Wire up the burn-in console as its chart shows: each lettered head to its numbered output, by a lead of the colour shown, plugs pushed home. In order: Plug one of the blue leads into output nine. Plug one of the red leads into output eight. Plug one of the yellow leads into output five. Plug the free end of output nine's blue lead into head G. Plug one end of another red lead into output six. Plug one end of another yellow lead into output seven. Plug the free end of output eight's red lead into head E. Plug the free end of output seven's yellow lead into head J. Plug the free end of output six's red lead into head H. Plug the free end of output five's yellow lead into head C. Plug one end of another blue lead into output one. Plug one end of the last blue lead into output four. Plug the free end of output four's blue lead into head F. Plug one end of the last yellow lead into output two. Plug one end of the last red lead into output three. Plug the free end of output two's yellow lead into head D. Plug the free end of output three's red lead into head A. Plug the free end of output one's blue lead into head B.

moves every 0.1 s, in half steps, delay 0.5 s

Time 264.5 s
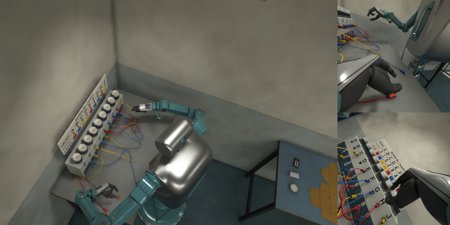C556 R488870492431571517428437472013t515527624i516566626m506544574e608867491 L469909350580556477472500404012t515472624i516434625m506457574e470858294

L495552504
L497570502502500499500
L498572501t500497500i499503500
L504562499t500495500i500505500
L507544499i500505500
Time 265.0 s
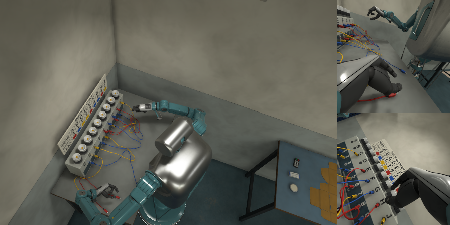C556 R488870492431571517428437472013t515527624i516566626m506544574e608867491 L469911350579556477472499404012t515472624i516434625m506457574e470859295

L506524501t500495500i500506500
Lt500496500i500505500
L500500500t500496500i501506500
Lt500499499i500502499
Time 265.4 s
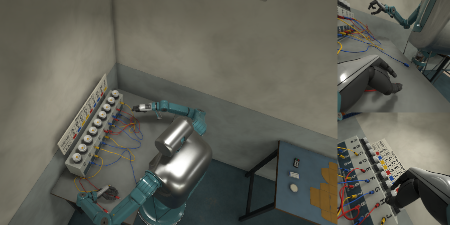C556 R488870492431571517428437472013t515527624i516566626m506544574e608867491 L469926350580555477473501404007t515469624i515437626m506457574e471867302

Lt501489496i502512496m500500499
Lt502480493i503519492m500500497
Lt501487496i502512496
Lm500500497
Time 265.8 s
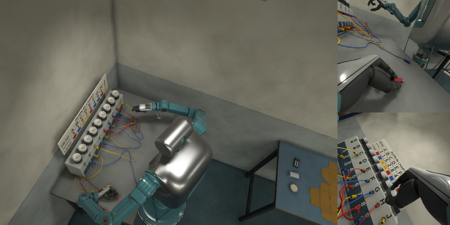C556 R488870492431571517428437472013t515527624i516566626m506544574e608867491 L469928350580556477472500404002t515466625i516441626m506457574e472868304

L500488500500498500500m500500497
L499466498498496501500m500500497
L500448503498484501500
L501442512496466501500m500500497
L506446524493452501500t502486496i503513495m500500497
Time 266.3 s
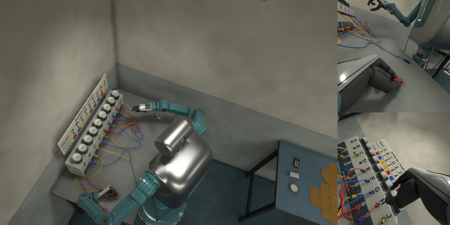C556 R488870492431571517428437472013t515527624i516566626m506544574e608867491 L469928350580556477472500404001t515465624i516442625m506456572e472868303

L507452532493444501500t502484494i503516493m500500497e520436431
L508458539493442498500t502481493i503519492m500500497
L508462542493442498500t503478491i503521490m500500497
L507466545493442498500t503476490i504523489m500499498
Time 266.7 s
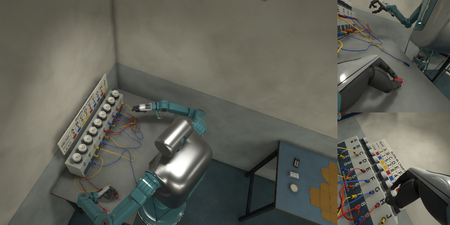C556 R488870492431570517428437472013t515527624i516566626m506544574e608867491 L469919352581556486484498401001t515465624i516442625m506456568e473862295

L507470548495442496500t504473488i505526487m500499498
L505476549495440496500
L502480552494440495500e508458481
L498482552494442495500e486456495
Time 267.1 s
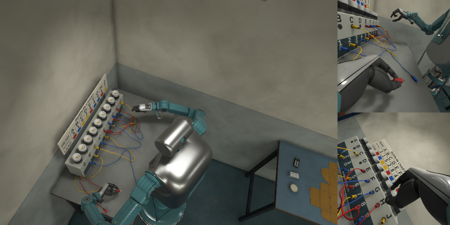C556 R488870492431570517428437472013t515527624i516566626m506544574e608867491 L471910360581556516524492403000t515465624i516443625m506456564e477849282

L495484555496442495500
L495490552498448494500
L493494541499458496500
L489498529498466497500
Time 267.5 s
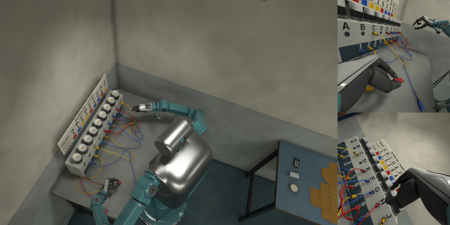C556 R488869492431570517428437472013t515527624i516566626m506544574e608867491 L472904372570556545561487422000t515464624i517443625m506455563e480839276

L491500525496468498500t504477490i504523489
L490502533498462497500t503484495i502516494
L489506544498454494500t503489496i502511496
L484508551497446492500t503487496i502513496e518602527
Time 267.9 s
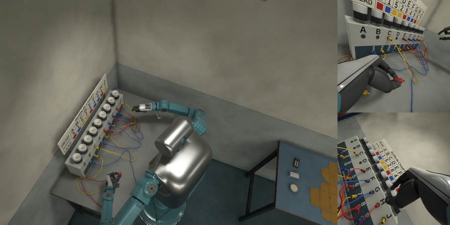C556 R488870492431571517428437472013t515527624i516566626m506544574e608867491 L471902382554554564582482446000t515464624i517443625m506455563e471831280

L482510552497444492500i502513495e510606545
L480510553499442493500t502484495i502516494e511610563
L478512553501442492500t503482493i504519492
L475514552501442492500t503479491i504521490
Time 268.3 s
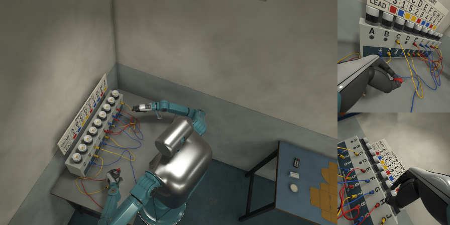C556 R488870492431571517428437472013t515527624i516566626m506544574e608867491 L468902389537554575593479470001t515464624i516442625m506455562e472840282

L474518551502442493500t503476490i504524489e558618597
L472518549502442493500t503474489i502526487e563606608
L471520548502442493500t504474489e560586616
L470520549504442495500e550564620
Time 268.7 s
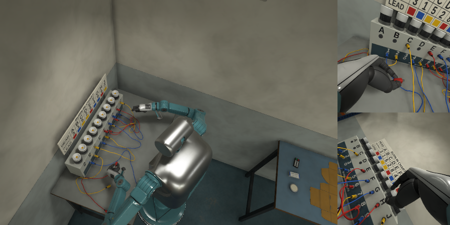C556 R488869492431571517428437472013t515527624i516566626m506544574e608867491 L463904401508554584596473508001t516464624i516442625m506455562e475863294

L468522547504440495500e553548624
L467524546506440495500e563538626
L468526543506442495500t503473488i504527487e556522624
L464526538506446495500
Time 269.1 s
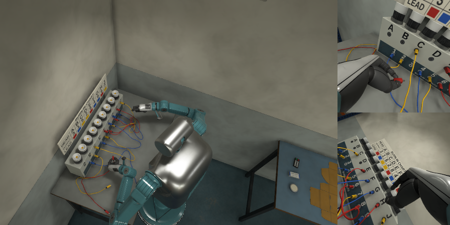C556 R488870492431571517428437472013t515527624i516566626m506544574e608867491 L455908413473553580580466549000t515464624i517443625m506455562e486885316

L460524533505448496500
L461520528503460498500
L465514520502478499500
L470508511
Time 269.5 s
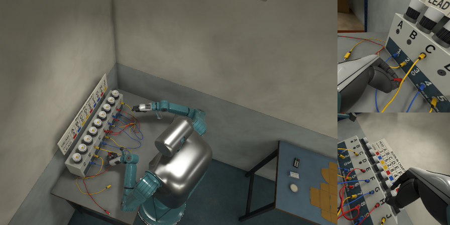C556 R488870492431571517428437472013t515527624i516566626m506544574e608867491 L448912421447552567556462574000t515464624i517443625m506455562e498893341

L481504505t505477491i503524489
L491502502t505485495i502517494
Lt505488497i501513496
hold
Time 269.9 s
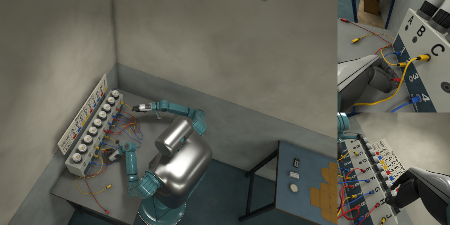C556 R488870492431571517428437472013t515527624i516566626m506544574e608867491 L440916427429551549529458586000t512463623i517443625m506455562e499890359

Lt504487496i501514495
Lt503486496i501515495
L498500501502494499500e493496508
L496500505498476491500e481482540
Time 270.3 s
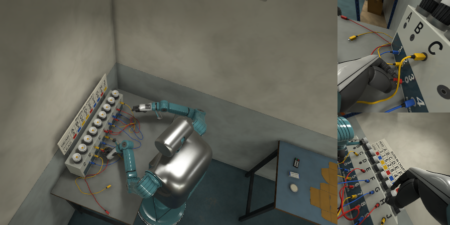C556 R488870492431571517428437472013t515527624i516566626m506544574e608867491 L436917428429551548528458586001t512464624i517442626m506455562e498890360

L496498508496462488500e473468566
L499498508495472491500t504484495i503517494e481474550
L500498503499488496500t504485495i503515494
L496500501
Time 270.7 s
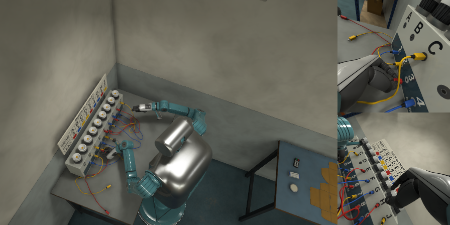C556 R488870492431571517428437472013t515527624i516566626m506544574e608867491 L436917428428551547526458587001t513465624i516442626m506455562e498889361

L490500503t503485495e484494502
L486500505e478492502
L487500503e480492500
L491500502t504484495i502517494e484492499
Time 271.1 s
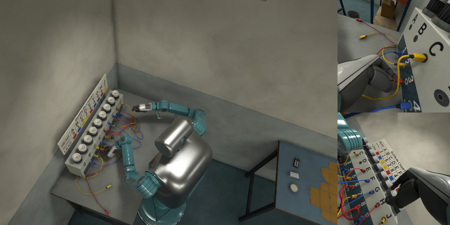C556 R488870492431571517428437472013t515527624i516566626m506544574e608867491 L435917429424556532508459591001t513465624i516443626m506455562e494885370

L491500502t504481493i502520492e486494501
Lt505478492i503523491
Lt505476491i505525489
Lt506473489i506528487
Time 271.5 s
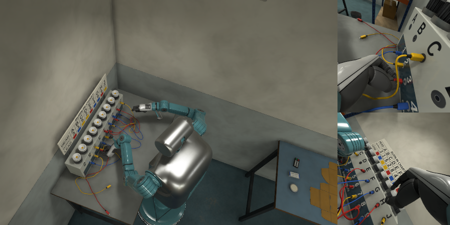C556 R488870492431571517428437472013t515527624i516566626m506544574e608867491 L434917429424557532507458591001t513464624i517442626m506455562e491884370

Lt506471487i505530485
Li506530485
L492500503t507471487i506531485
L489498509t507471487i506531484e488490507
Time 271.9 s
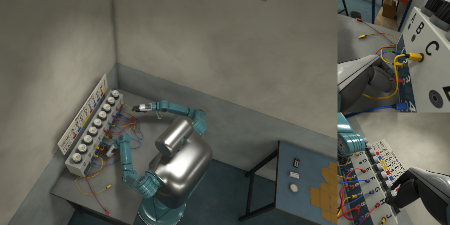C556 R488870492431571517428437472013t515527624i516566626m506544574e608867491 L433917429424557532507458591000t512464624i516442626m506455562e489883370

L484494512e485488509
L480494513e487488513
L478496514e489488511
L478498514e485488509
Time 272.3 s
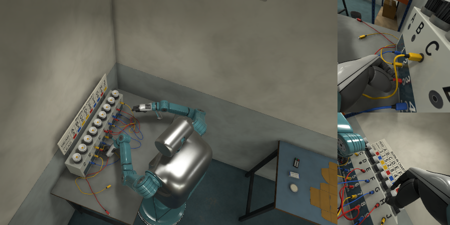C556 R488869492431570517428437472013t515527624i516566626m506544574e608867491 L433917429424557532507458591000t511463624i516442626m506455562e489883370

L481502512e486490508
L486502511
L486504511
hold
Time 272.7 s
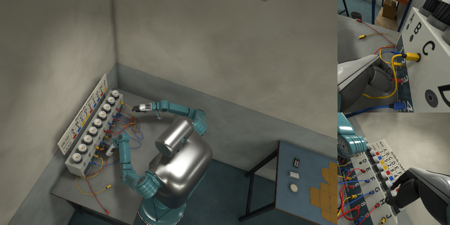C556 R488869491431570517428437472013t515527624i516566626m506544574e608867491 L432916430424557531506459591000t509462623i516442626m506455562e487881371

hold
L492502506t509474489
L498500501500500500500t508484494i504523490m500500502
L498500501t507500500i501505497m500503506
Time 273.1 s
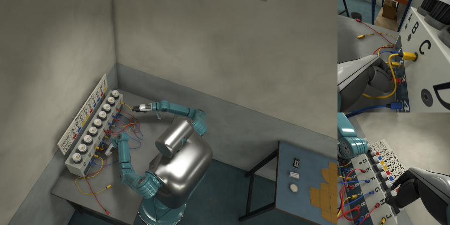C556 R488869491431570517428437472013t515527624i516566626m506544574e608867491 L431916430424557531506459591000t508460623i516441626m506455562e486880372

Lt506511501i499493499m500500507e507502502
L496498501501500502500t505512501i495492499m500502508
Lt504512501i497492499m500500506
Lt503509501i498496500
L503498500t503507501i500499500
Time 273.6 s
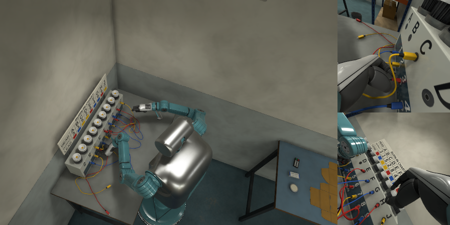C556 R488870492431571517428437472013t515527624i516566626m506544574e608867491 L431917430424558531506459591000t511463623i519440626m506457566e486881372

L518486497502500503500m500499501
L534476491506502508500i500501500e524520479
L549468485512512519500t500499500i500501500e543536454
L555462480517522525500t499497500e543544428
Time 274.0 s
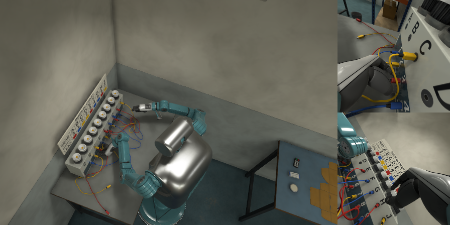C556 R488869492431570517428437472013t515527624i516566626m506544574e608867491 L431916430424557531506458591013t515473624i515432625m506457573e487881372

L558458473518534526500t499496500e525538405
L553454464517542525500t499497500e504528388
L543452451513546520500t499498500e479510372
L531456438509550515500e459490359
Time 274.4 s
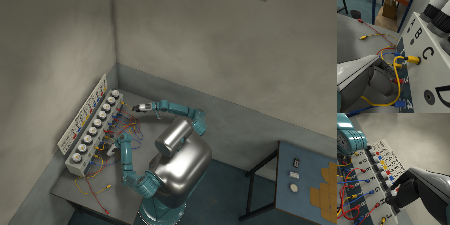C556 R488870492431570517428437472013t515527624i516566626m506544574e608867491 L438911429422548539515454587017t517477625i515433625m506456574e491885367

L513462429504552512500e447468346
L498468423503552510500e442444340
L487474424500552510500
L480480425497554510500
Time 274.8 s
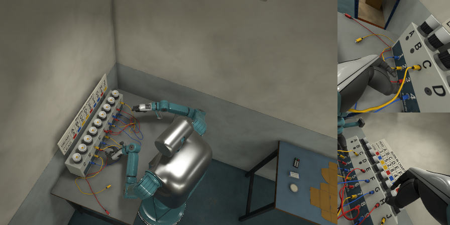C556 R488869492431570517428437472013t515527624i516566626m506544574e608867491 L449900421431531566547449572013t515473625i515433625m506456574e493891344

L474484427495554509500
L468488426493552511500
L466494430493552511500
L466498433493554513500
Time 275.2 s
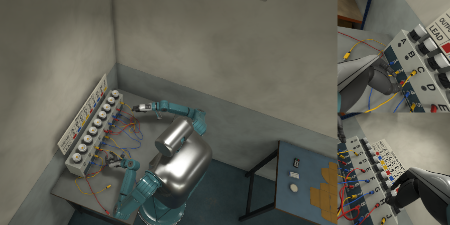C556 R488870492431570517428437472013t515527624i516566626m506544574e608867491 L450894408455526585571452552013t515472625i515433625m506456574e481880312

L467500437493552513500
L470504442491548512500
L475508451493540511500
L478510462495534509500
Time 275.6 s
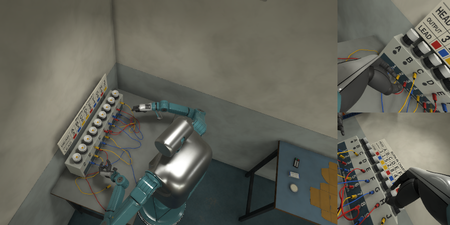C556 R488870492431570517428437472013t515527624i516566626m506544574e608867491 L445892393487528595589460523013t515472625i515433625m506456574e470848287

L480510468495528509500
L481510469495528509500
L481512469497528510500
L481512472499528511500
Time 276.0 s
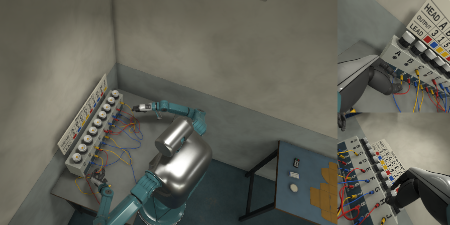C556 R488870492431570517428437472013t515527624i516566626m506544574e608867491 L440893381517533593595469493013t515472625i515433625m506456574e466824283

L482514474499528511500
L481516469497532512500
L477522464495536514500
L475526461495540516500
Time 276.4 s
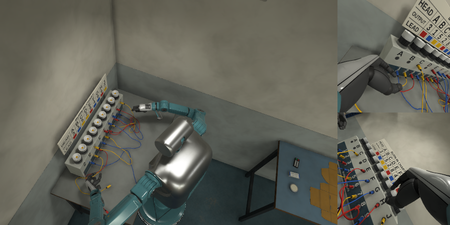C556 R488870492431571517428437472013t515527624i516566626m506544574e608867491 L435896374535538586593476473013t515472625i515433625m506456574e466821283

L472534458498546520500
L471540456499550521500
L474544460500548520500
L477544464502544519500
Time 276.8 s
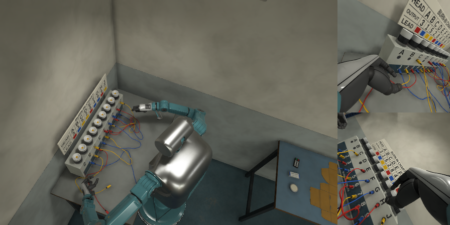C556 R488870492431571517428437472013t515527624i516566626m506544574e608867491 L432899368548543577588484455013t515472625i515433625m506456574e467827283

L486538475501532514500
L493530485502520509500
L498520491
L499514496
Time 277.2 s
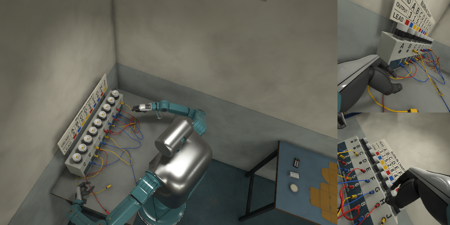C556 R488870492431571517428437472013t515527624i516566626m506544574e608867491 L427907358563551558569495428013t515472625i515433625m506456574e466844289

L500506500498500501500
L500502500
hold
hold
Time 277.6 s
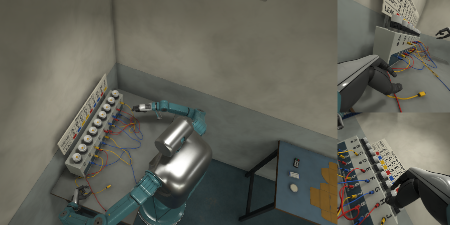C556 R488870492431571517428437472013t515527624i516566626m506544574e608867491 L425913354568555548557500418013t515472625i515433625m506456574e463853297

hold
B497497500
B491487501
B482476501
B477468501
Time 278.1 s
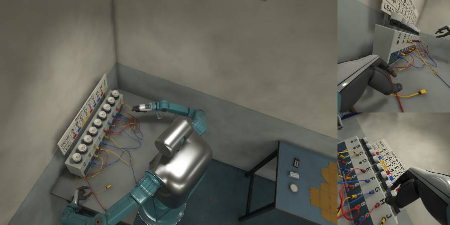C556 R488870492431571517428437472013t515527624i516566626m506544574e608867491 L425914354568556547557500418013t515472625i515433625m506456574e463853298

B478469501
B485478501
hold
hold
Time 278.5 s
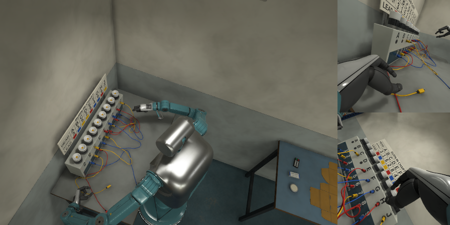C556 R493870493431571517428437472013t515527624i516566626m506544574e614867493 L431915355568555548557500418013t515472625i515433625m506456574e470853299

hold
hold
hold
hold
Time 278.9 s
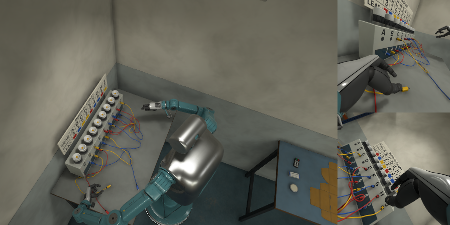C556 R506869497431570517428436472013t515527624i516566626m506544574e625867496 L443914359568556548557500418013t515472625i515433625m506456574e481853302

hold
L516518511
L533534523500498500500
L543548530
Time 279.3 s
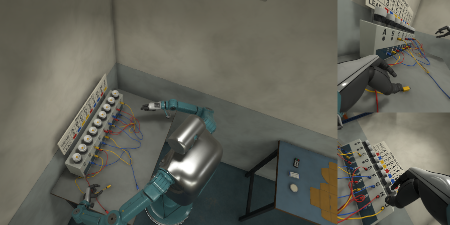C556 R504870496431570517428437472013t515527624i516566626m506544574e624867496 L442914358568556548557500418013t515472625i515433625m506456574e481853302

L543552530500498500500t500497500i500502500
L534548524t500495500i500504500
L522536516t500495500i500504500
L512520509t500495500i500504500
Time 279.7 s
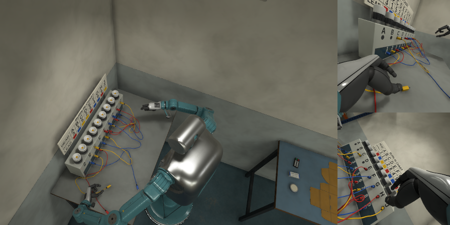C556 R504870496431571517428437472013t515527624i516566626m506544574e624867496 L445918360568556548558500418013t515472625i515433625m506456574e482854302

Lt500495500i500504500
Lt500495500i500504500
Lt500495500i501505500
Lt500495498i501505498
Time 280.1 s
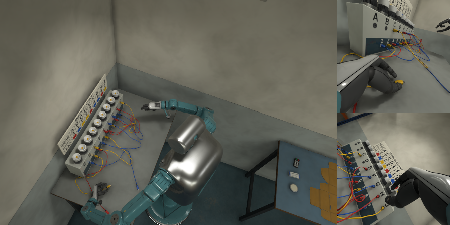C556 R504870496431571517428437472013t515527624i516566626m506544574e624867496 L453928366567555549558500419006t515468625i516437625m506456574e485859303

Lt501485494i502515494m500500497
Lt503475489i504524489
Lt503472487i505525488m500500497
Lt503473488i505526488m500500497
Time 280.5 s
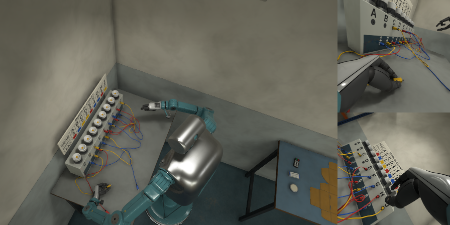C556 R504870496431571517428437472013t515527624i516566626m506544574e624867496 L453928366567556549558500419001t515464625i516440626m506456574e485860303

L497500500m500500497
Lm500500497
Lm500500497
hold
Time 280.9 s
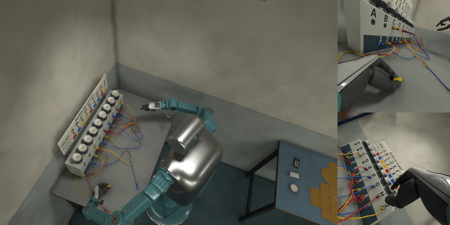C556 R504870496431571517428437472013t515527624i516566626m506544574e624867496 L453928366567556549558500419000t515462624i516441625m506456571e485860303

Lm500500497
hold
L500488500500498500500m500500497
L501464502498496501500
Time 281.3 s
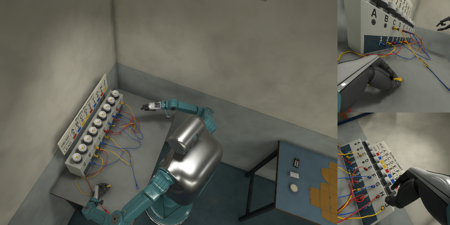C556 R504870496431571517428437472013t515527624i516566626m506544574e624867496 L452928366567556549558500419000t515463624i516441625m507456567e485860303

L503444508497484500500
L507436520495466496500
L513438533494454492500
L514444545494446492500
L515450552495444491500
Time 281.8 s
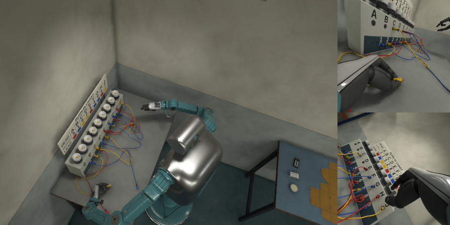C556 R504870496431571517428437472013t515527624i516566626m506544574e624867496 L452925366567556549559500420000t515463624i516441625m507456564e485857300

L518456557495444491500
L518462559497446490500
L517466558496444488500
L512464559497444490500e554586498
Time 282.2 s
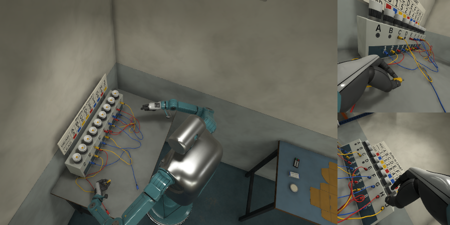C556 R504870496431570517428437472013t515527624i516566626m506544574e624867496 L454912373551556565581494441000t515463624i516441625m507456564e487840288

L509466561499444488500e550608522
L504468565500444490500e546630553
L506472566500444490500e543640585
L505476569503444490500e536638616
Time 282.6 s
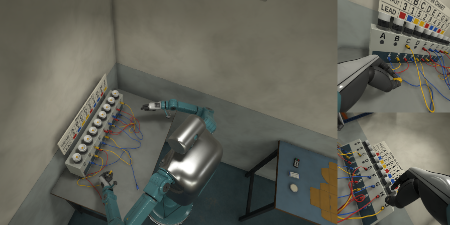C556 R504870496431571517428437472013t515527624i516566626m506544574e624867496 L457903387523556580597485482000t515463624i516441625m507456564e494842284

L501480573503444490500e531624642
L496482574503444490500e529602662
L495484575504444489500e525576670
L493488573505444491500e522552670
